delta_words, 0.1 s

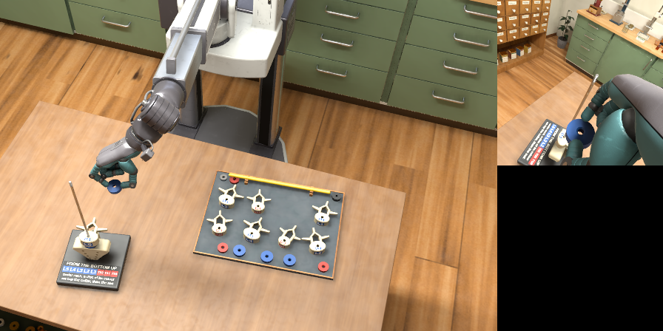R -285 1262 867, -2 95 -32, -100 0 6, 9, tips 17 26 105, 17 68 106, 6 32 75, -8 30 67, -17 31 60. Base. Camera 1615, 2 80 60, 100 -3 0

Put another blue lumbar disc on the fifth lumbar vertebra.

R left 47 up 26 away 1 cw 2 close 9t500502499i501495498m500501501r499500500l501501502 B500500500
